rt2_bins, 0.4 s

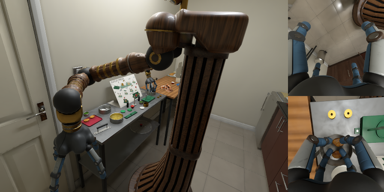R 364 -823 54, -36 9 -93, 83 48 -28, 40, tips 0 -30 179, 30 0 179, 0 30 179, -30 0 179. L 289 586 240, 0 0 -100, 0 -100 0, 195, tips 0 110 179, 110 0 179, 0 -110 179, -110 0 179. Base. Camera -58 900 731, 27 -88 -40, -94 -32 6

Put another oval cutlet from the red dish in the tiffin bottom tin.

0 128 128 136 128 128 128 201 128 128 128 128 128 128 128 128 128 128 128 128 128 128 128 128 128 128 0 128 128 128 128 128 128 128 128 128 128 128 128 128 128 128
